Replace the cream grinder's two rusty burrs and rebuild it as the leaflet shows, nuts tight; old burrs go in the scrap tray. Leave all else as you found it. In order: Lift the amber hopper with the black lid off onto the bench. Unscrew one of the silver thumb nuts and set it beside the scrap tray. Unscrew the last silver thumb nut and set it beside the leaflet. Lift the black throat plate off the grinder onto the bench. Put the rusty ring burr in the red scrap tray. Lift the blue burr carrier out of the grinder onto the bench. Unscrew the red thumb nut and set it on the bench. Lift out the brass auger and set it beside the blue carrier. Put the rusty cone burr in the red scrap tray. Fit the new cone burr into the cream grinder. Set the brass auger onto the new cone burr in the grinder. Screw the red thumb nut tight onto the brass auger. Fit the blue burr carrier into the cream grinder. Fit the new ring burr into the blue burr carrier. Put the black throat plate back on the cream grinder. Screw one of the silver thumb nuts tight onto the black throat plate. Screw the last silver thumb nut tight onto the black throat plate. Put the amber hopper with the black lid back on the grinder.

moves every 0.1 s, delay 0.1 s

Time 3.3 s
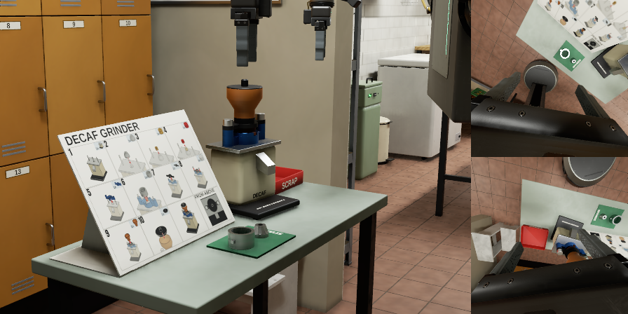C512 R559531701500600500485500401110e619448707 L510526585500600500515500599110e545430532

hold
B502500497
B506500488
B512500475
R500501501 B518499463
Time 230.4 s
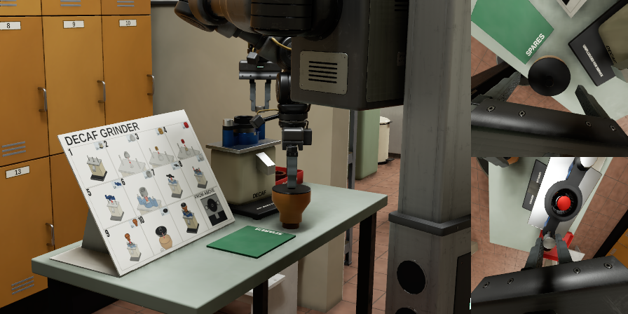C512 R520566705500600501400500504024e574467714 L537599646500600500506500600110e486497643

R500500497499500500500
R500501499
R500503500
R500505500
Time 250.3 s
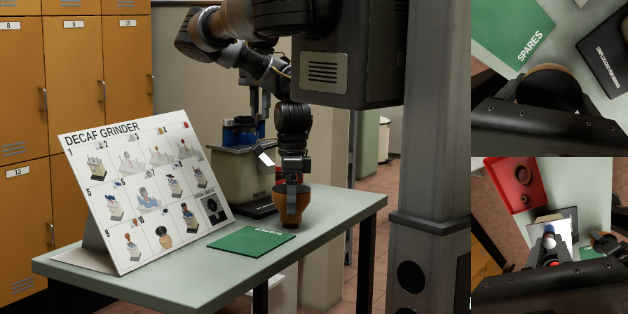C512 R521571704500600500564500423023e576479718 L537616646500600500506500600091e485514641

R500500499500563500500e500500500
R500500499500561500500e500496499
R500500500500556500500
R500500500500548500500e500504501
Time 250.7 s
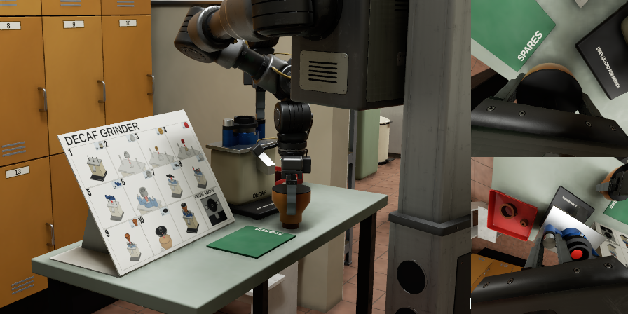C512 R520571704500600500484500401024e575478718 L537616646500600500506500600091e485514641

R500500500500530500500
hold
hold
hold
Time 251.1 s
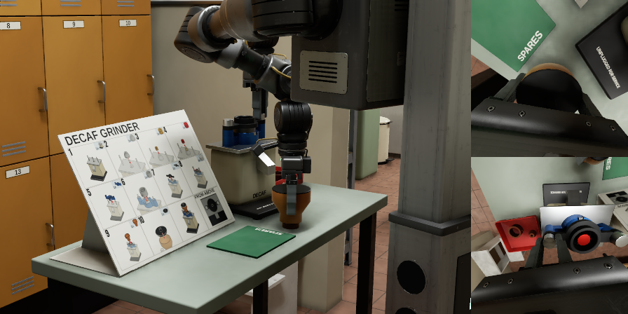C512 R520571704500600500452500413024e575479719 L537616646500600500506500600091e485514641

R500500499500500500510
R500500499500500500507
hold
hold
R500500500500495500500
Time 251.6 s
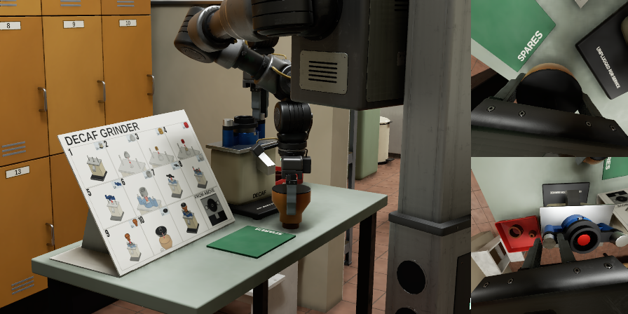C512 R520571704500600500451500413031e575479718 L537616646500600500506500600091e485514641

R500500500500486500500
R500500500500472500500
R500500500500456500500e498489496
R500500500500446500500
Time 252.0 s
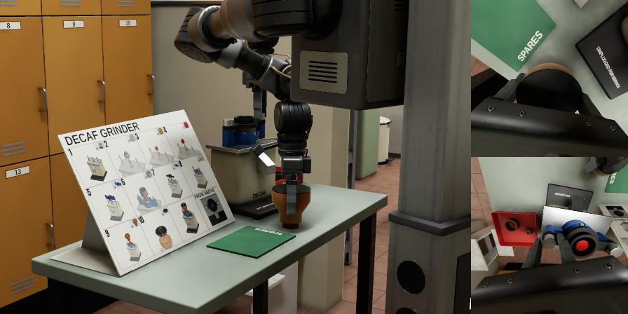C512 R520571704500600500486500401031e575478718 L537616646500600500506500600091e485514641

R500499500500442500500
R500500500500441500500e498488495
R500499500500441500500
R500499500500448500500
